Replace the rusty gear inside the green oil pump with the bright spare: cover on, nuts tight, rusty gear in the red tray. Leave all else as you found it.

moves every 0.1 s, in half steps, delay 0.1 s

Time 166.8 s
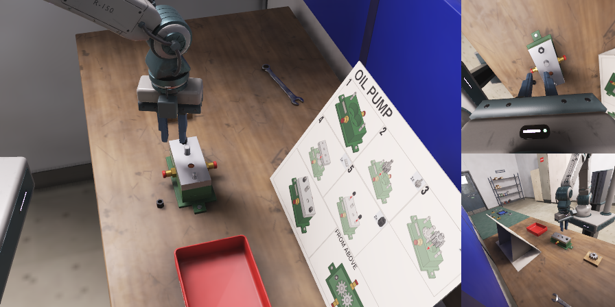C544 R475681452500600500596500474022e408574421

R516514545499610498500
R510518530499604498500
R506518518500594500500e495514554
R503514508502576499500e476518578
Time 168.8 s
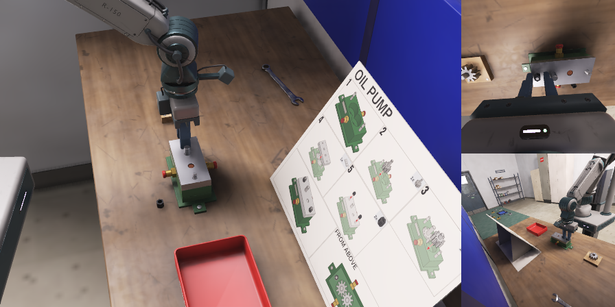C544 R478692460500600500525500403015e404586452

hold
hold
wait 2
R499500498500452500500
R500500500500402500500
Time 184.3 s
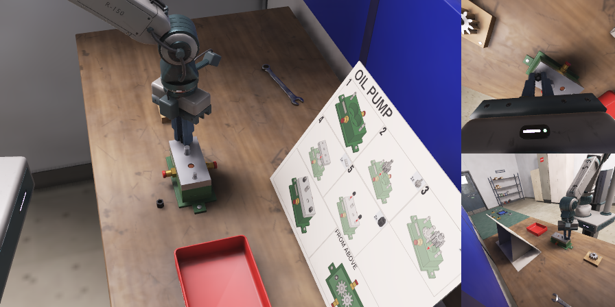C544 R478691460500600500590499457013e408582442

R500500500501378502500
R500500500501378502500
R500500500501378502500
R500500500501378502500
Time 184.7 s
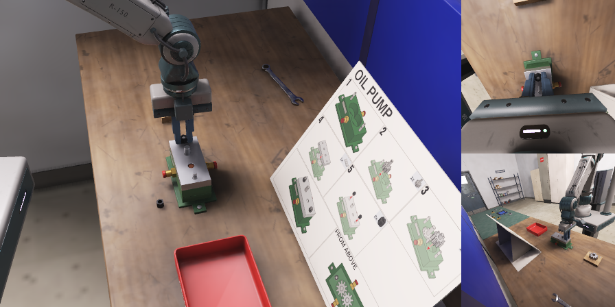C544 R478691460500600500591500541012e411580435

R500500500501378502500
R500500500501378502500
R499500498500376503500
R499500498500376503500
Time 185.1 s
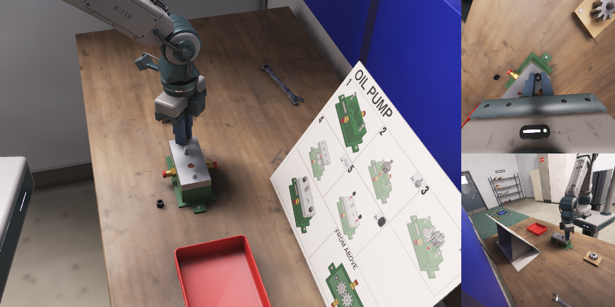C544 R478691460500600500528500596012e414580429

R499500498501378502500
R499500498501378502500
R499500498500378500500
R499500498500378500500
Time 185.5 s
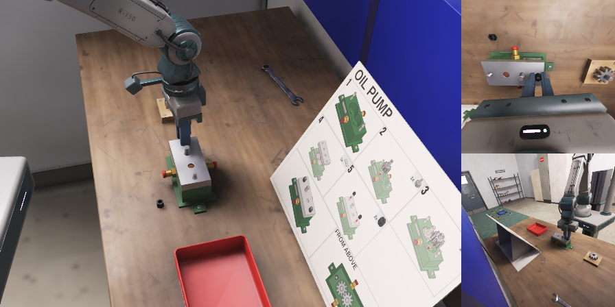C544 R478691460500600500445500583012e417579423

R499500498500378503500
R499500498500378503500
R499500498501378502500
R499500498500378500500
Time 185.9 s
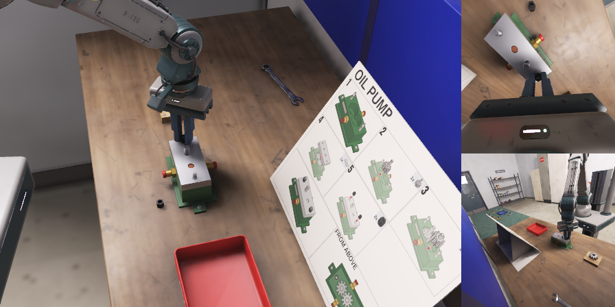C544 R478691460500600500401500512012e421580418

R499500498500378500500
R499500498500378503500e513506478
R500500500500378503500
R500500500501378502500
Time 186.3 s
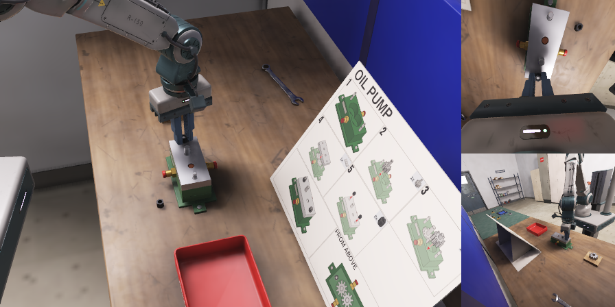C544 R478691460500600500426500432012e423581413

R500500500501376502500
R500500500501376502500
R500500500501378502500
R500500500501382502500
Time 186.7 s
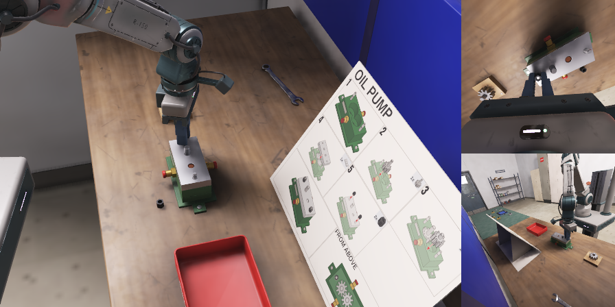C544 R478691460500600500504500400012e428583406

R500500500500402500500
R500500500500428500500
R500500500500462500500
R500500500500486500500
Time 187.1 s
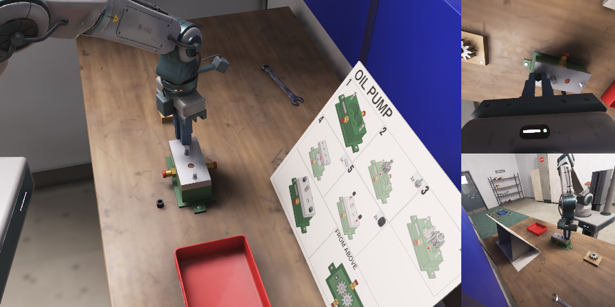C544 R478691460500600500562500422012e430585402

hold
hold
R500500500500500500510
hold
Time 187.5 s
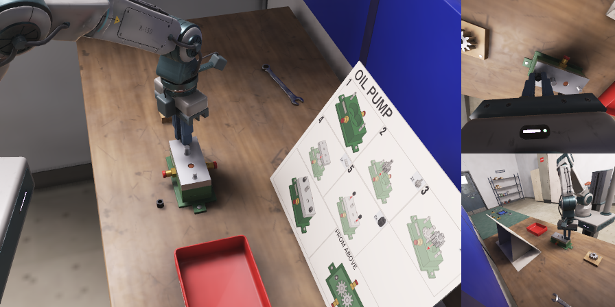C544 R478691460500600500564500423012e431585402

hold
hold
R500500500500508500500
R500500500500548500500
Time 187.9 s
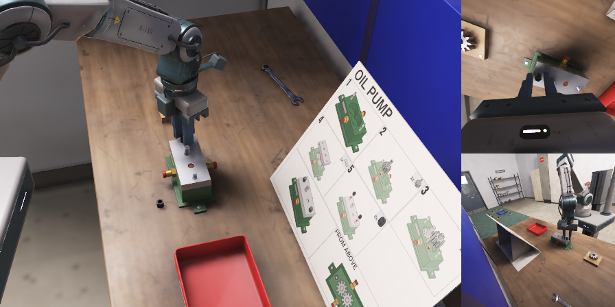C544 R478691460500600500564500423022e431585402

R500500500500592500500
R500498500500618500500
R499500498499622498500
R500500500499622498500
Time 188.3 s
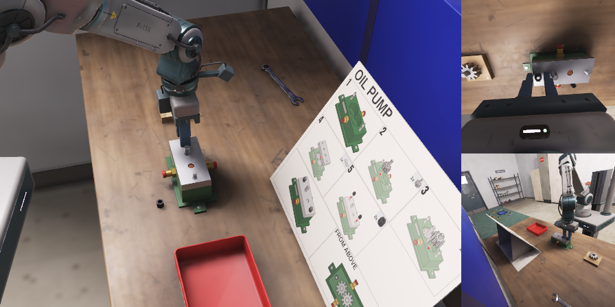C544 R478691460500600500505500400022e427583407

R498500501499622498500
R500498500499624498500
R499498498499622498500
R500500500499622498500
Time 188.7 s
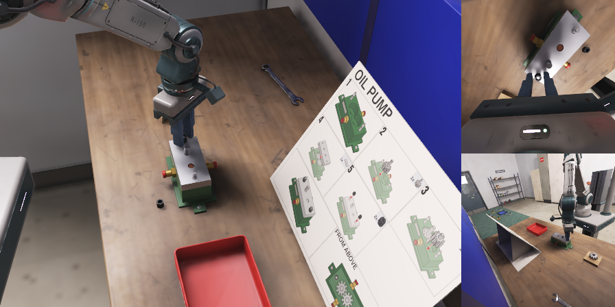C544 R477691460500600500427500432022e423581414

R500500500500622500500
R500500500500622500500
R500500497499622498500
R500500500499622498500
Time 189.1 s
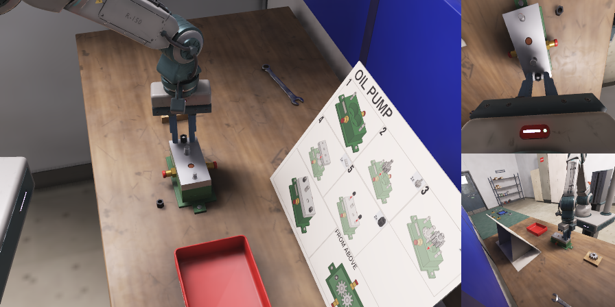C544 R477691460500600500401500511022e420580419

R500500500499622498500
R500500500499622498500
R500500500499624498500
R500500500500624497500
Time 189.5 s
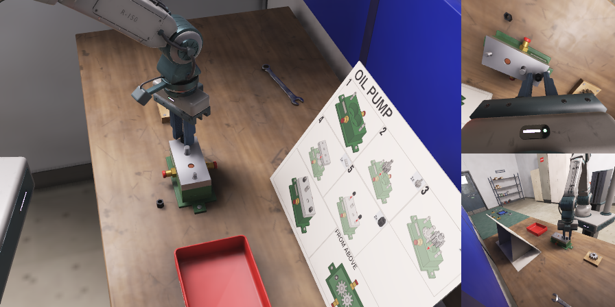C544 R478691460500600500444500583022e417580425

R500500500502622499500
R500500500500622500500
R500500500500622500500
R500500500499622498500e482502536
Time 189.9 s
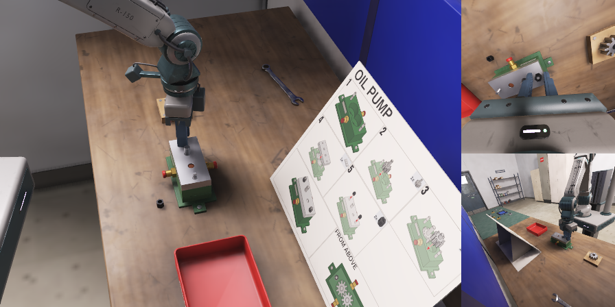C544 R478691460500600500527500596022e414580430

R499500498499622498500
R498500501500622500500
R500500500500622500500
R502500499499622498500
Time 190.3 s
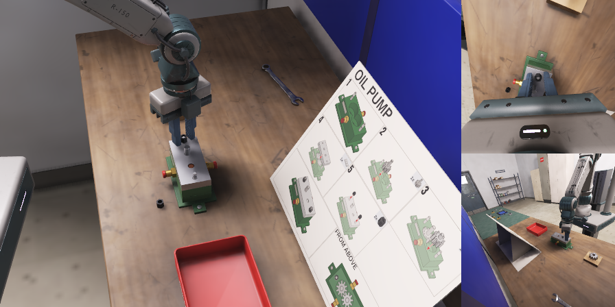C544 R477691460500600500591500542022e410581437

R500500500499622498500
R500500500499622498500
R499500498500618500500
R500500500500598500500
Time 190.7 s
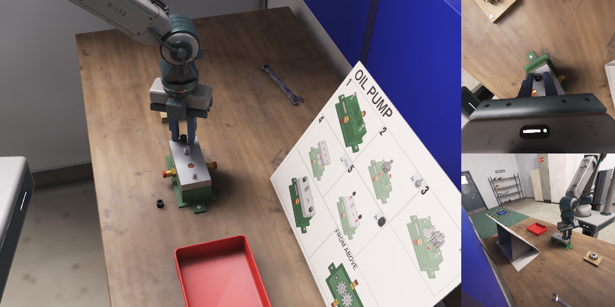C544 R478691460500600500591500458022e407582443

R500500500500572500478
R500500500499540498500
hold
R500500500500502500500
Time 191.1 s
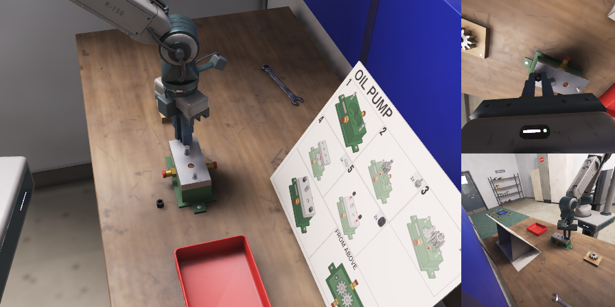C544 R478691460500600500564500423013e406583446

R500500500500492500500
R499500498500452500500
R499500498500406500500
R499500498501382502500
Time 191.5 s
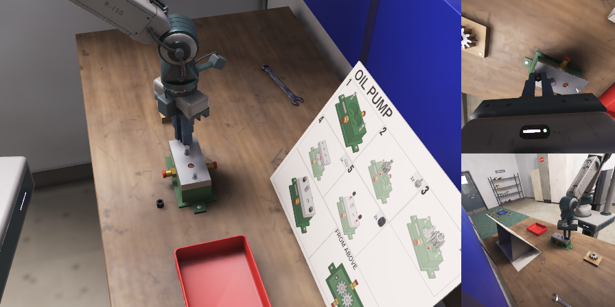C544 R478691460500600500579500439012e407582443

R499500498501378502500
R499500498501378502500
R499500498500378503500
R499500498500378503500
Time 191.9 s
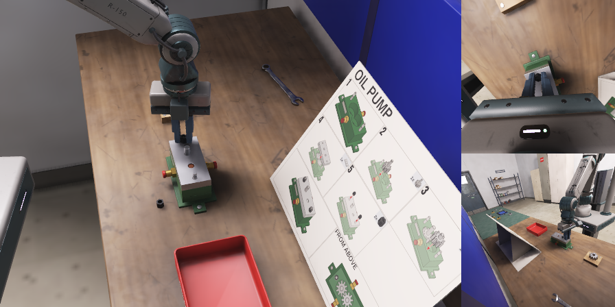C544 R478691460501600500598499520012e410580436

R499500498501378502500
R500500500501378502500
R500500500501376502500
R500500500500376500500
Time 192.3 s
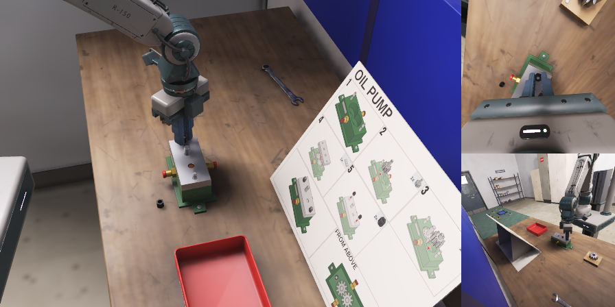C544 R478691460500600500548500588012e414580430

R500500500500378500500
R500500500500378503500
R500500500500378503500
R500500500501378502500
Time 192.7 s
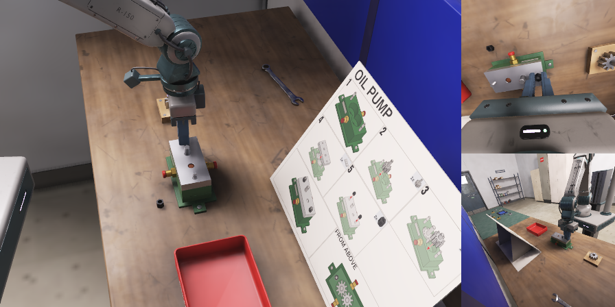C544 R478691460500600500464500593012e417579425

R500500500501378502500
R500500500501378502500
R500500500500378500500
R500500500500378500500
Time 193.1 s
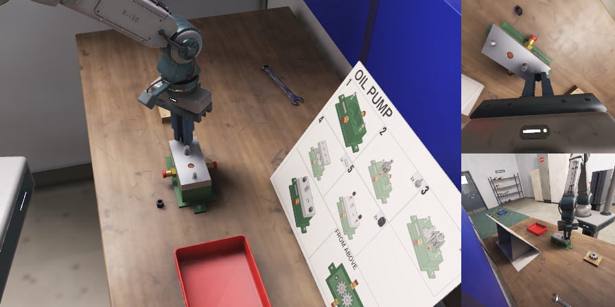C544 R478691460500600500406500533012e420580419

R500498500501378502500e512504476
R500500500501378502500
R500500500501378502500
R500500500501378502500
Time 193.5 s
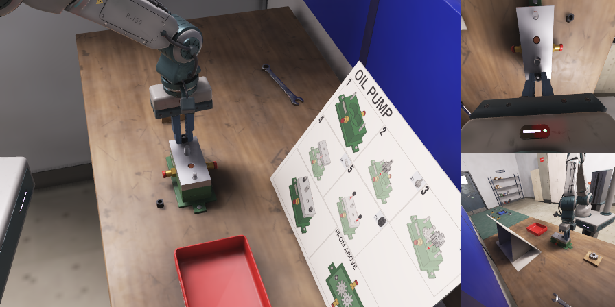C544 R478691460501600500414500450012e423581414

R500500500501376502500
R500500500501376502500
R500498500501378502500
R500498500501378502500
